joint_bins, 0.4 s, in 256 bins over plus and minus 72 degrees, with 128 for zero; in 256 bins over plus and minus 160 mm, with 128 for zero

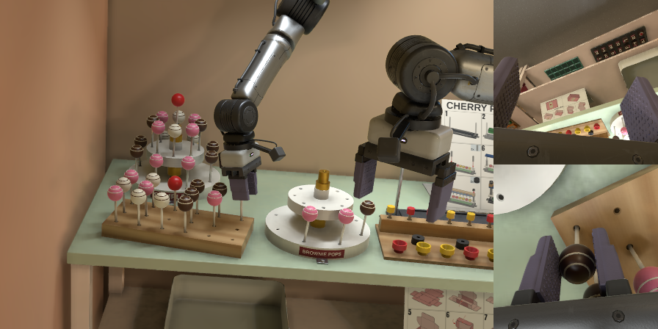R joints -28 41 -10 87 52 -55 77, 168 -425 101, -4 20 -98, 98 20 0, 31. L joints 49 18 -58 80 49 -96 48, 561 100 366, 0 0 -100, 0 -100 0, 94. Torso joints 745. Base. Camera 1417 456 724, -77 -54 -34, -60 80 8

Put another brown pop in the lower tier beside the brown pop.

121 134 132 142 128 123 133 83 128 128 128 128 128 128 128 255 128 128 128 128
